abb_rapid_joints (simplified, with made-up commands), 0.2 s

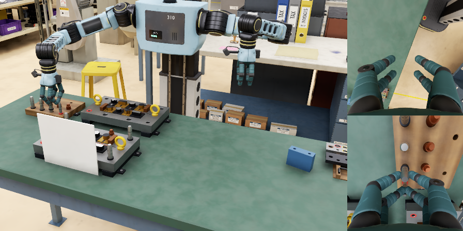R joints 58 55 -59 84 -108 91 24, 521 -347 80, 1 1 -100, -100 0 -1, 10, tips 18 -14 130, 19 13 131, -19 6 128, -19 -5 128. L joints 116 107 -100 128 -87 106 -140, 308 422 219, 0 1 -100, -95 -30 0, 38, tips 19 27 131, 19 -27 131, -19 -27 131, -19 28 131. Torso joints 741. Base. Camera 1655 651 717, -84 -33 -44, -37 93 1
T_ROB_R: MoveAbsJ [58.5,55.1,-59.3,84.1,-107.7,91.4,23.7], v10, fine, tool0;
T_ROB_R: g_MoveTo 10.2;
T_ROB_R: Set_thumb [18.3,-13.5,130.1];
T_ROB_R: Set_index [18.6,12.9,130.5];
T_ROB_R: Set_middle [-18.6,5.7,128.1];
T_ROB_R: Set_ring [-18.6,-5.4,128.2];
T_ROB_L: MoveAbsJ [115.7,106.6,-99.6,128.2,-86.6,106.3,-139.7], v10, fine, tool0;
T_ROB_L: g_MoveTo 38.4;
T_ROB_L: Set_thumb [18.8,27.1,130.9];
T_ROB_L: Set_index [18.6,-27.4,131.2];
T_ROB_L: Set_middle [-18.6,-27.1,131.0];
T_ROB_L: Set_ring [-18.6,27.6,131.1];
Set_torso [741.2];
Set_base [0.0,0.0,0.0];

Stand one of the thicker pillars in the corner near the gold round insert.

T_ROB_R: MoveAbsJ [63.5,56.0,-57.4,88.0,-105.0,98.8,22.9], v200, fine, tool0;
T_ROB_R: g_MoveTo 0.0;
T_ROB_R: Set_thumb [18.3,-1.9,125.0];
T_ROB_R: Set_index [18.6,-7.0,121.6];
T_ROB_R: Set_middle [-18.6,-6.3,120.9];
T_ROB_R: Set_ring [-18.6,7.0,122.1];
T_ROB_L: MoveAbsJ [115.7,106.7,-99.6,128.2,-86.7,106.3,-139.8], v10, fine, tool0;
T_ROB_L: g_MoveTo 38.6;
T_ROB_L: Set_index [18.6,-27.6,130.6];
T_ROB_L: Set_middle [-18.6,-26.6,131.2];
T_ROB_L: Set_ring [-18.6,27.4,131.2];
Set_base [0.1,0.0,0.0];
